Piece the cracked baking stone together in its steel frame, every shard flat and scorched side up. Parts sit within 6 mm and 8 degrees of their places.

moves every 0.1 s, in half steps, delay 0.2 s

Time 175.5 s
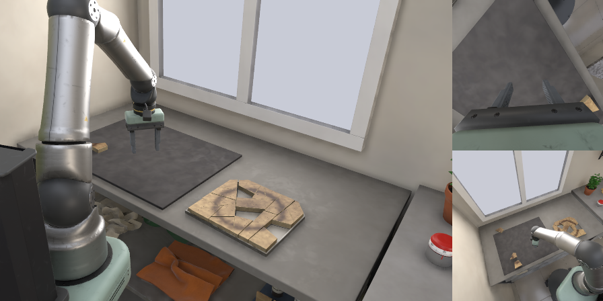C528 R443653534500600499408500462063e424538464

R411502564500472500500
R409502563500470500500
R412502563501470501500
R415502560501472501500
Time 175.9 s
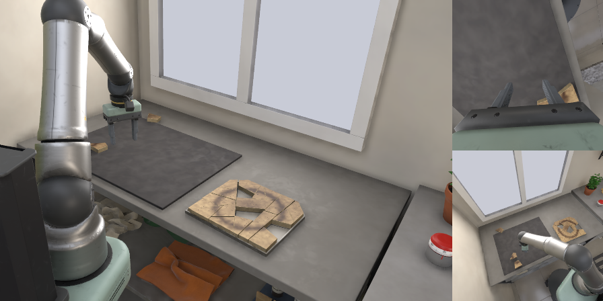C528 R423653548500600499418500442063e418543472

R422506555500474500500
R433514547500478500500
R449522535501484501500
R470524521501490501500
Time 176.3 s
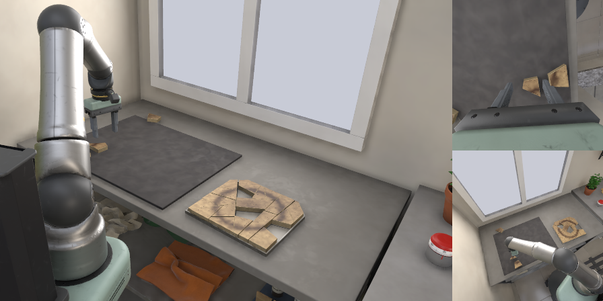C528 R405654560500600499432500426063e411551481

R488522510
R497516503
R501508499500500500500
R501502499
